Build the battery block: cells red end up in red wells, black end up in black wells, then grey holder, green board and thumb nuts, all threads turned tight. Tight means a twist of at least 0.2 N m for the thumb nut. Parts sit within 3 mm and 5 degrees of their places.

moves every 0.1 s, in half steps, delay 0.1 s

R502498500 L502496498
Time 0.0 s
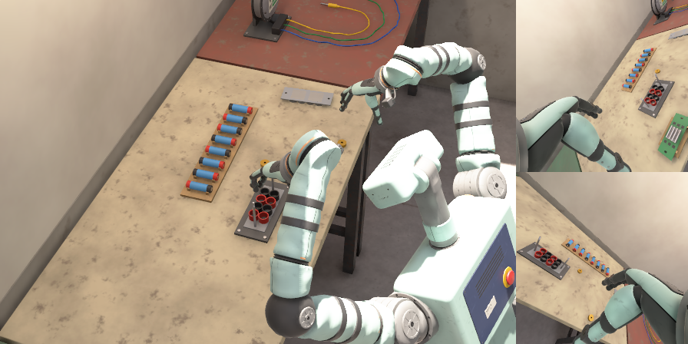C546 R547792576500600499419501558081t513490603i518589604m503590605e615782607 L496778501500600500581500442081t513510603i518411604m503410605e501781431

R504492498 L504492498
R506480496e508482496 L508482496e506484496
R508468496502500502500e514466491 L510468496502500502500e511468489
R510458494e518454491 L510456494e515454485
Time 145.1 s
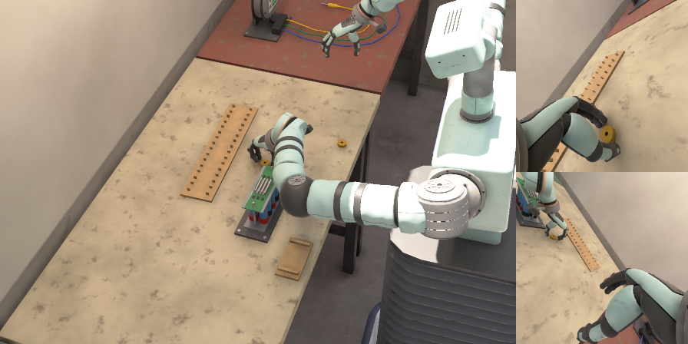C546 R543810662500600499400500506067t512499604i518579605m503579605e636743661 L488854602500600500577500436037t513485605i518436606m504436605e509794513

hold
hold
Lt500495500i500506500m500505500
hold
Lt500495500i500506500
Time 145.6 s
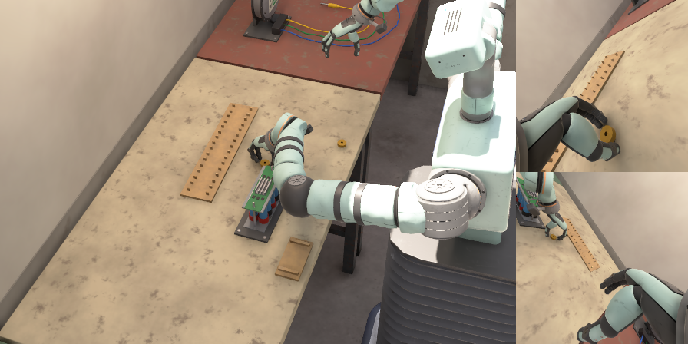C546 R543810662500600499400500506067t512499604i518579605m503579605e636743661 L488854602500600500577501436033t513483605i518439606m504438605e509794513

Lt500496500i500506500m500505500
Lt500496500i500506500
Lt500496500i500506500m500504500
Lt500498500i500502499m500505500
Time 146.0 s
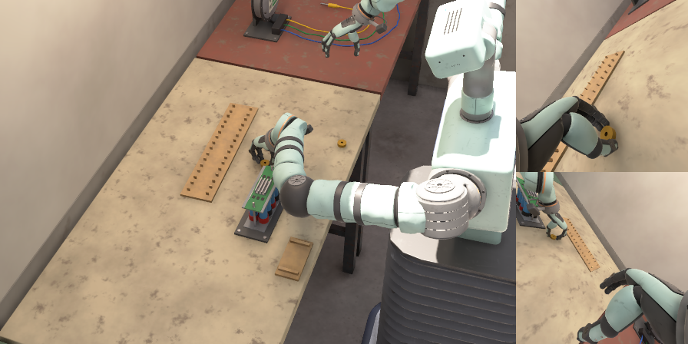C546 R543810662500600499400500506067t512499604i518579605m503579605e636743661 L488854602500600500577501436022t513479605i518445606m504444605e509794513

Lt500500499
Lt500497499i500504499m499500500
Lt501491498i500507499m500500499
Lt501486497i500509498m500502499
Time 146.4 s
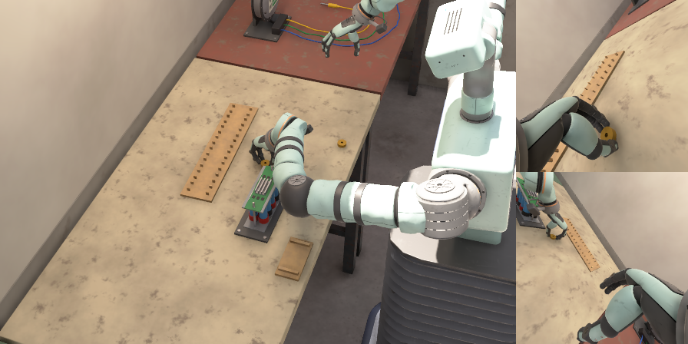C546 R543810662500600499400500506067t512499604i518579605m503579605e636743661 L488854602500600500577501436021t513480604i518447605m503445605e509794513

Lt501484496i499510497m500504498
L500492498t501487497i499509497m500503499
L500486498t501491498i499507498
L502470494
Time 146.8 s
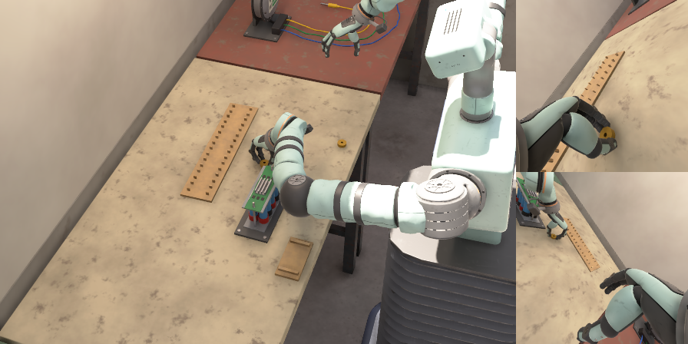C546 R543810662500600499400500506067t512499604i518579605m503579605e636743661 L488853602500600500577501436019t512477604i518448606m503445605e509794513

L501450488e490466491
L501428480
L499410470
L496406454t501488497i499509497
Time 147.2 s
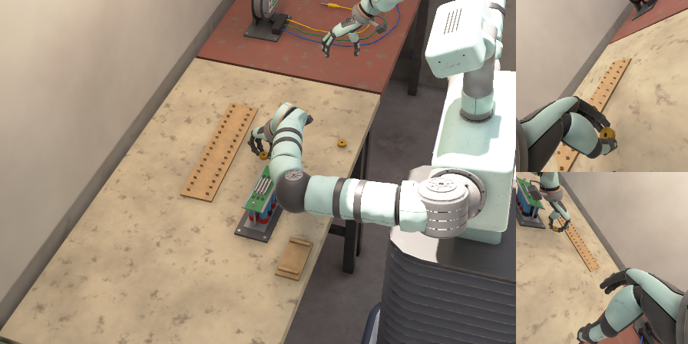C546 R543810662500600499400500506067t512499604i518579605m503579605e636743661 L487841599499600501577501436019t513478604i518448606m503445605e506787510

L495414436t501487497i499510497m500504499
L494434418t501486496m500504498
L491458400
L489476388
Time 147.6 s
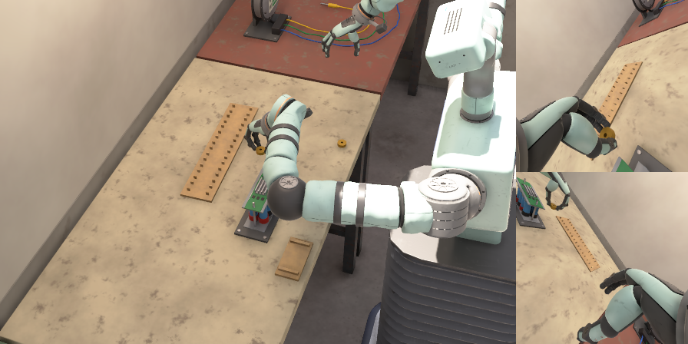C546 R543810662500600499400500505067t512499604i518579605m503579605e636743661 L486826585499600501577501436018t512477604i518448606m503445605e502777497

L488486380
L490492380
L490494386
L491500400
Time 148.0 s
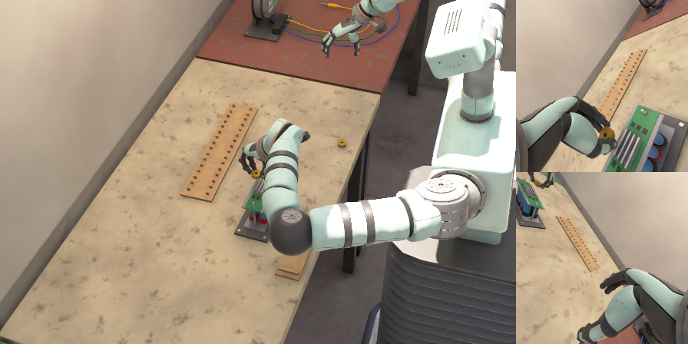C546 R543810662500600499400500506067t512499604i518579605m503579605e636743661 L483823560499600501577501436018t512477604i518448606m503445605e503774472

L492506424
L496508450
L499508474t501491498i500507498m501503499
L500504490
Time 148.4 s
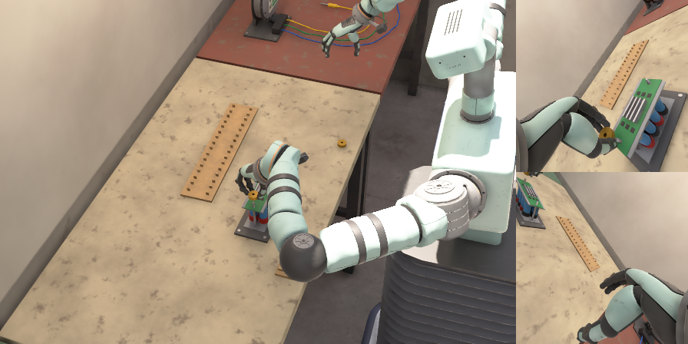C546 R543810662500600499400500506067t512499604i518579605m503579605e636743661 L481825545499600501577501436018t512477604i518448606m503445605e508774457

hold
L502498498
hold
hold
L502502500502500496500
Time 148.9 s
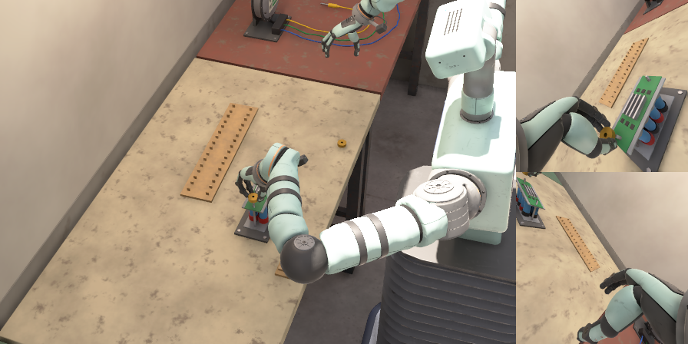C546 R543810662500600499400500506067t512499604i518579605m503579605e636743661 L481825545500600500577501436019t512478604i518448606m504445605e508774456

L500506502506500492500
L500508502508500492500
L500512500506498492500e500504498
L502512500504500496500
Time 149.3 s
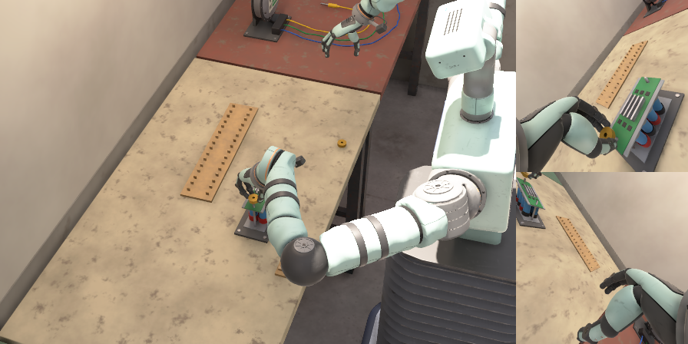C546 R543810662500600499400500506067t512499604i518579605m503579605e636743661 L481827546505600504577499436019t512478604i518448606m504445605e508775455

L502512500
L502510498
L502510498t501488497i499509497m500504499
Lt501487497
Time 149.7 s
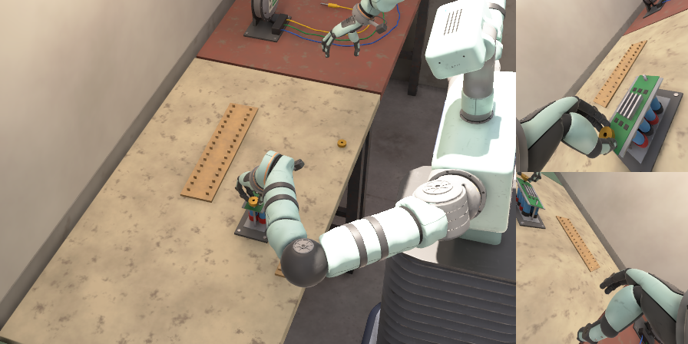C546 R543810662500600499400500506067t512499604i518579605m503579605e636743661 L481830546506600505577499436019t512477604i518448606m504445605e508776455

Lt501489497
Lt501491498i499507498
hold
R504498496t500504500i500497500m500497500 Lt501493498i499506498m500503499
R503502486500496500500t500509500i500491500m500491500 Lt500498499i500502499m500501499
R501508474500490500500t500513500i500487500m500488500 Lt500501500i501500500m500499500
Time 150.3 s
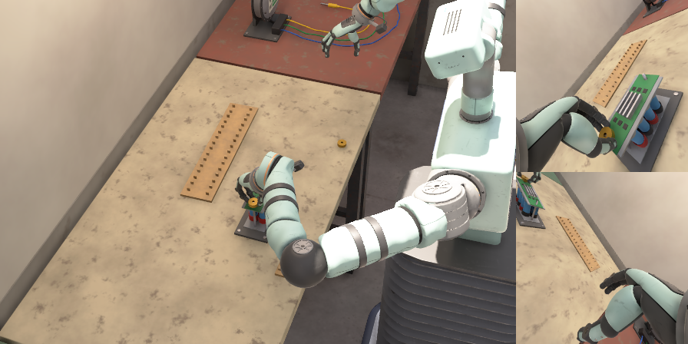C546 R543810662500600499400500506066t512500604i518579605m503579605e636743661 L481831546506600505577498436018t512477604i518448606m503444605e508777455

R500518450500482500500t500512500i500488500m500488500 Lt500501500i500499500m500499500
R500530428500474500500t500504500i500498500m500499500 Lt500502500i500499500m500498500
R500538410500468500500t501507500i500496500m500498500 Lt500502500i500498500m500498500
R499546402500464500500t500502500m500497500 Lt500505500i500494499m500495500
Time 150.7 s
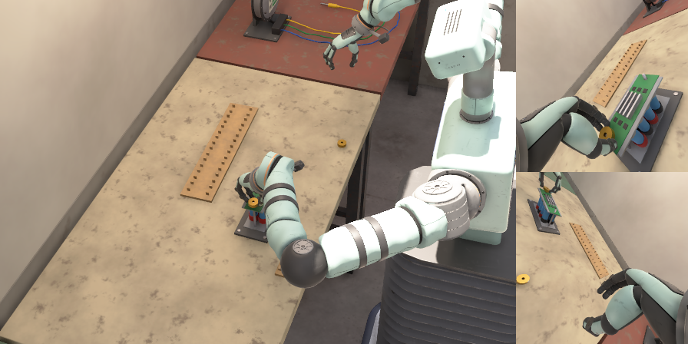C546 R543815652500600499400500492042t512512604i518566605m503567605e635747663 L481831546506600505577499436022t512479604i519446606m503443605e508777455

R499556402500466500500t500501500i500497500m500498500 L502498498t500503500i499492499
R499564408500470500500t500505499i500495499m500496499 Li499494499m500498500
R498570418500474502500t500499500i500499500m500500501 Li499497500
R501576430500478502500t500504500i500497500m500499500
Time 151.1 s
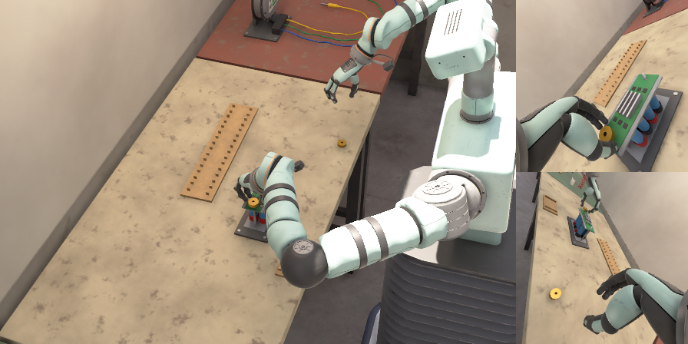C546 R542828631500600500405500468037t513515604i518563605m503565605e628766671 L481831546506600505577498436031t512482604i518439605m503438605e508777455

R501570446500484500500t500498500i500502500 Li500501500
R500558462500488500500t500499500i500501500m500499500 Li500501500
R501540478
R504522492
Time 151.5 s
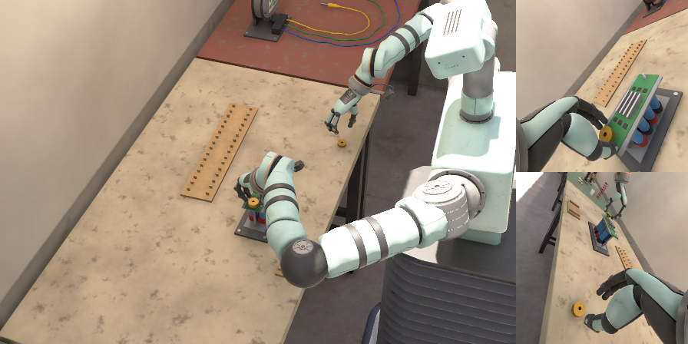C546 R542843619500600500410500456035t513516604i518563605m503564605e621787673 L481831546506600505577498436031t512482604i518439605m503439605e508777455

R504508498
hold
hold
R502504500
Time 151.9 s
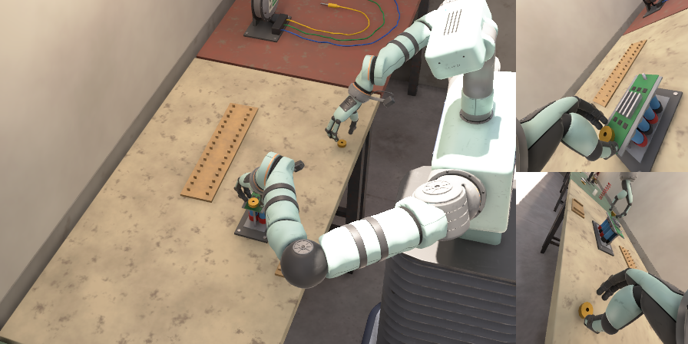C546 R542847618500600500411500455036t513515604i518563605m503564605e620790673 L481831546506600505577499436031t512482604i518439605m503439605e508777455

R504512500
R504522500
R504526500
R504522500
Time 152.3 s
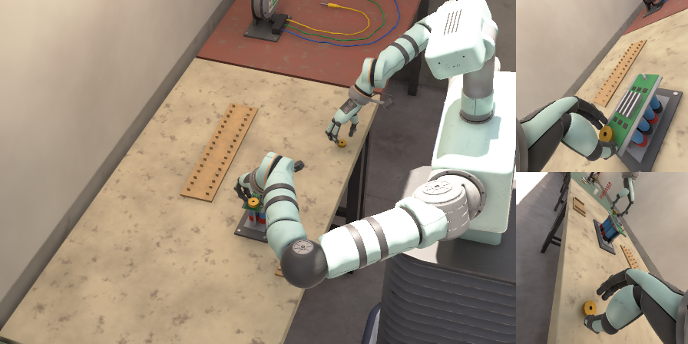C546 R542850618500600500411500455036t513515604i518563605m503564605e621792673 L481831546506600505577498436031t512482604i518439605m503439605e508777455

R502512498
R502504498
hold
hold
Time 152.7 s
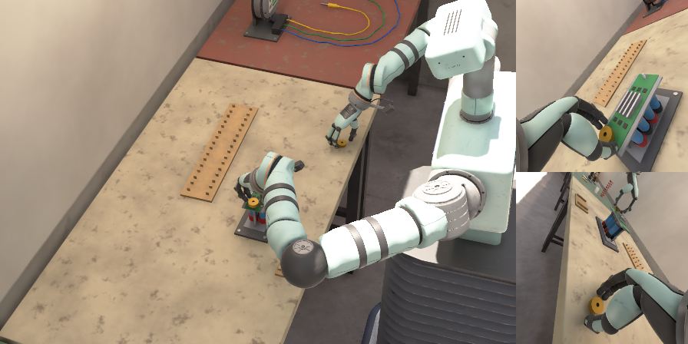C546 R542854618500600500411500455036t513515604i518563605m503564605e621795672 L481831546506600505577498436031t512482604i518439605m503439605e508777455

Rt500502500i500498500m500497500
Rt500505500i500496500m500495500
Ri500496500m500495500
Ri500496500m500495500
Rt500503500i500496500m500495500
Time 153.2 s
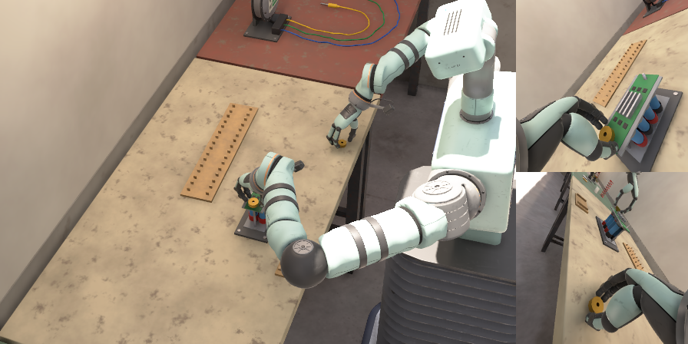C546 R543854618500600500411500455028t513519604i518560605m503560605e621795672 L481831546506600505577498436031t512482604i518439605m503439605e508777455

Rt500503500i500496500m500495500
Rt500503500i500496500m500495500
Rt500501500i500496500m500499500
Rt500499500i500496500
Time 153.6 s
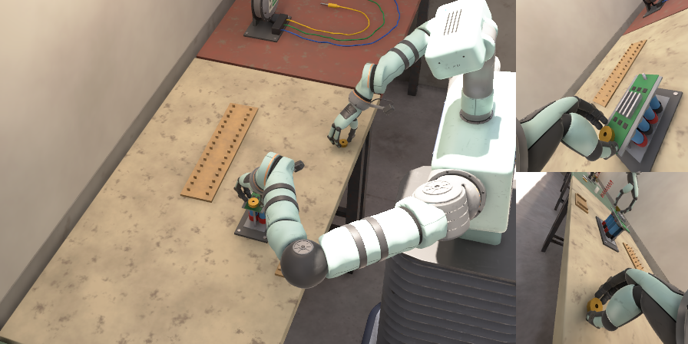C546 R543854618500600500411500455022t513521604i518555605m503555606e621795672 L481831546506600505577498436031t512482604i518439605m503439605e508777455

Rt500502500i500499500m500498499
Rt501508499i500497499m500496499
Rt501512497i500496498m500495498
Rt501509498m500496499
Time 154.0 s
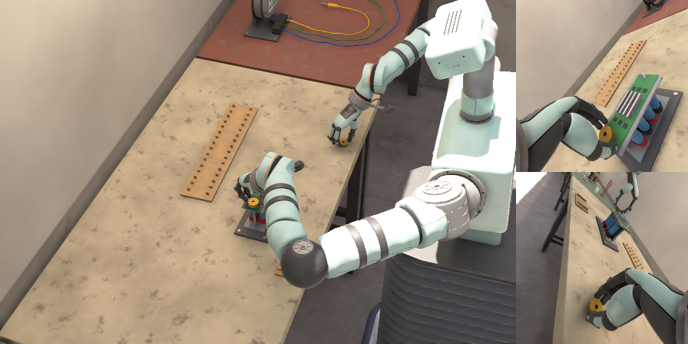C546 R543854618500600500411500455020t513521605i518554605m503554605e621795672 L481831546506600505577498436031t512482604i518439605m503439605e508777455

R502490500t501509498
R500482498
R492468490500502500500i499496499m500496499
R481452479500504500500t500505499i499497500m500497499
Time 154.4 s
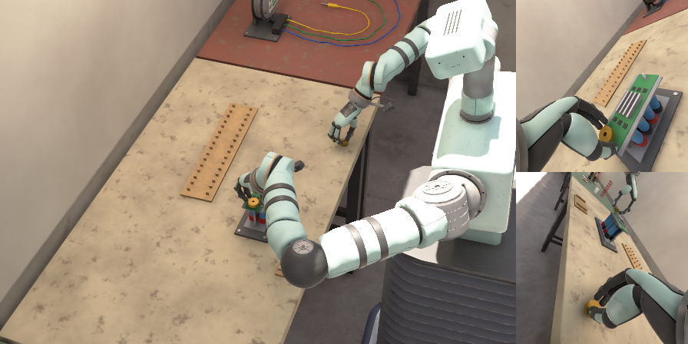C546 R542851618500600500411500455009t514529603i518550604m503551605e621793672 L481831546506600505577498436031t512482604i518439605m503439605e508777455

R464442464500510500500t500504499i500497500m500497499
R460450462500512500500t499494502i500505502m500501501
R477472477t499498502i500500501m500497501
Rt499499502i500499501
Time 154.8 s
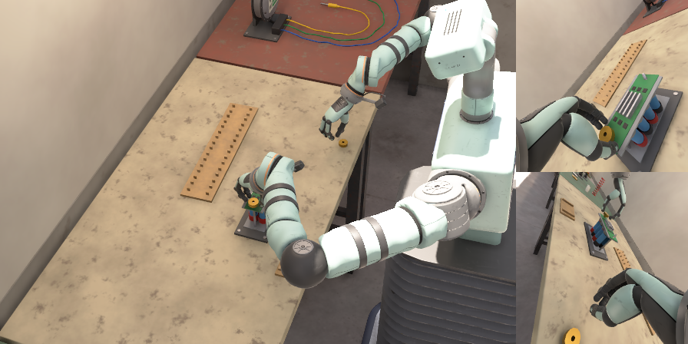C546 R535841612500600500408500461008t514530603i518550605m503549604e611795672 L481831546506600505577498436031t512482604i518439605m503439605e508777455

Rt499503500m500496500
Rt500505500i500496500m500495500
Rt500501500i500499500m500499500
R504498502t500492500i500507500m500510500
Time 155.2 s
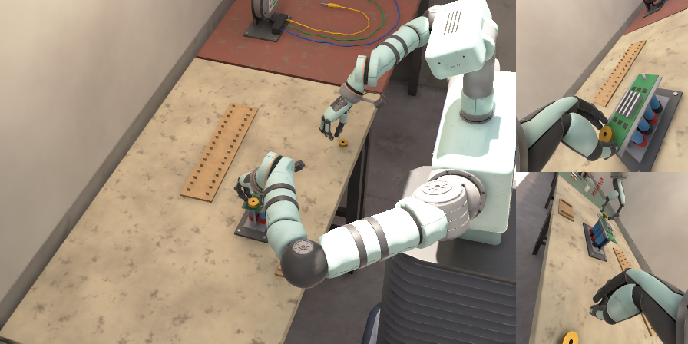C546 R535841612500600500408500461001t513532604i517547605m503544605e610795672 L482831546506600505577499436031t512482604i518439605m503439605e508777455

R508502506500496500500t500486500i500514500m500514500
R517508515500494500500t500485500i500515500m500517500
R525514523500492500500t500489500m500512500
R529518525500492500500m500507500
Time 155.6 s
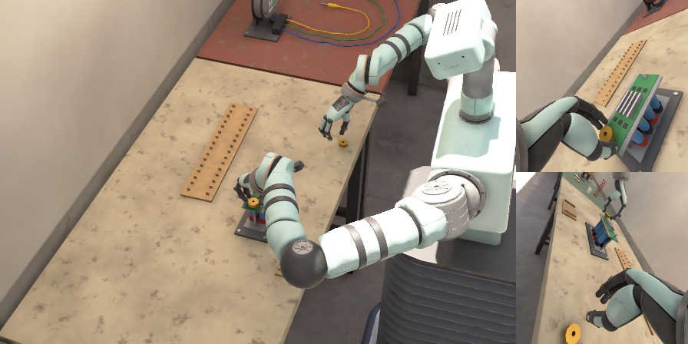C546 R537843614500600500409500458028t513519604i517560605m503559605e613793672 L481831546506600505577498436031t512482604i518439605m503439605e508777455

R527520523500494500500
R519516515
R510510508
R504504502
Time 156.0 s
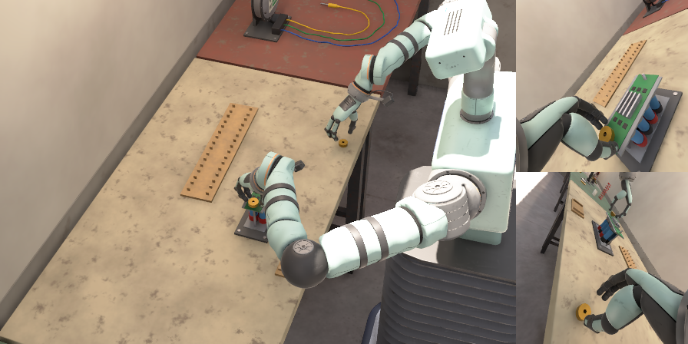C546 R542847618500600500411500455036t513515604i517563605m503564605e620790673 L482831546506600505577499436031t512482604i518439605m503439605e508777455

R502500500
hold
hold
R502504500
R502514500
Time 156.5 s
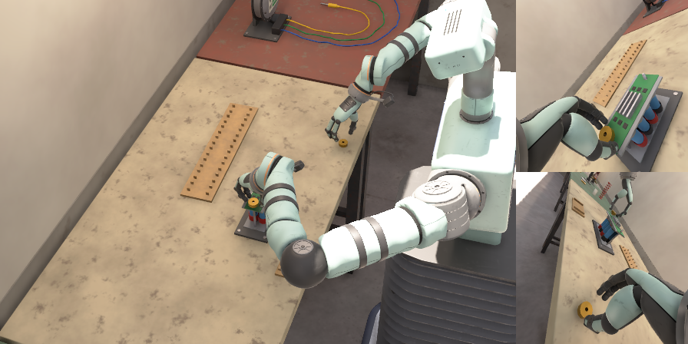C546 R542848619500600500411500455036t513515604i517563605m503564605e621790673 L481831546506600505577498436031t512482604i518439605m503439605e508777455

R500522498
R500526498
R502522498
R502514498
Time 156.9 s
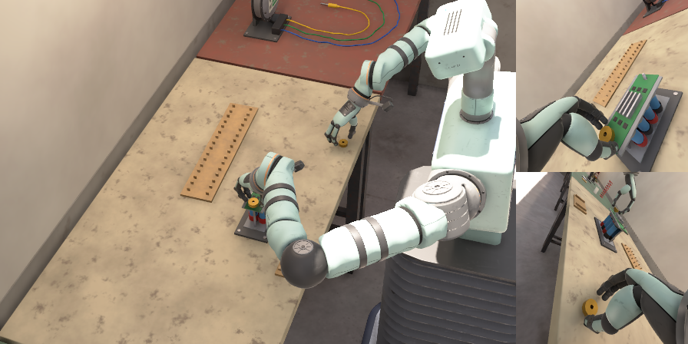C546 R542853619500600500411500455036t513515604i517563605m503564605e621794672 L481831546506600505577498436031t512482604i518439605m503439605e508777455

hold
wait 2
R502498500
Rt500503500i500498500m500497500
Rt500506500i500496500m500495500
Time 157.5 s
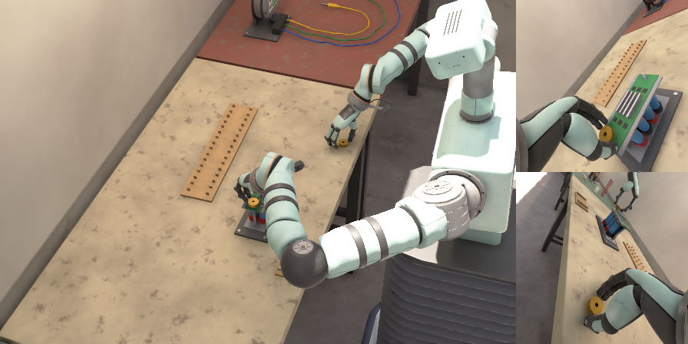C546 R542855619500600500411500455036t513515604i517563605m503564605e621795672 L481831546506600505577498436031t512482604i518439605m503439605e508777455

R502498498i500496500
Rt500505500i500496500m500495500
Rt500504500i500496500m500495500
Rt500504500i500496500m500495500
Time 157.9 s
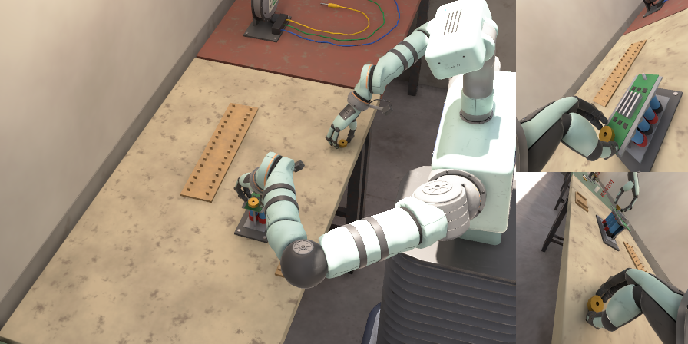C546 R542855619500600500411500455025t513521604i517559605m503558605e621796672 L481831546506600505577498436031t512482604i518439605m503439605e508777455

Rt500504500i500496500m500495500
Rt500499500i500501500m500495500
Rt500501500i500499500m500499500
Rt500506498i500496499
